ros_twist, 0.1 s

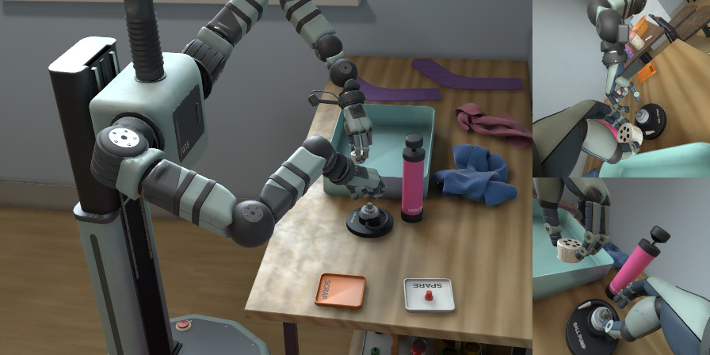R 495 121 91, -5 30 -95, 91 41 9, 29, tips 13 18 104, 20 60 105, 5 60 105, -9 34 55. L 455 223 135, 10 -14 -98, -54 82 -18, 26, tips 14 -19 105, 20 -58 105, 5 -58 105, -8 -36 47. Base. Camera 831 -1401 1158, -30 79 -54, 95 31 -7

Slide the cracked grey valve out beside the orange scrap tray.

right_twist: {linear: {x: 0.018, y: 0.019, z: -0.017}, angular: {x: 0.05, y: 0.24, z: -0.01}}
right_gripper: {position: 0.029}
right_thumb: {thumb_x: -0.005, thumb_y: -0.039, thumb_z: 0.005}
right_index: {index_x: 0.000, index_y: 0.028, index_z: 0.006}
right_middle: {middle_x: 0.000, middle_y: 0.025, middle_z: 0.005}
right_ring: {ring_x: 0.000, ring_y: 0.000, ring_z: 0.014}
left_twist: {linear: {x: 0.000, y: 0.000, z: 0.000}, angular: {x: 0.00, y: 0.00, z: 0.00}}
left_gripper: {position: 0.011}
left_thumb: {thumb_x: 0.000, thumb_y: 0.000, thumb_z: 0.000}
left_index: {index_x: 0.000, index_y: 0.000, index_z: 0.000}
left_middle: {middle_x: 0.000, middle_y: 0.000, middle_z: 0.000}
left_ring: {ring_x: 0.000, ring_y: 0.000, ring_z: 0.000}
cmd_vel: {linear: {x: 0.000, y: 0.000}, angular: {z: 0.00}}
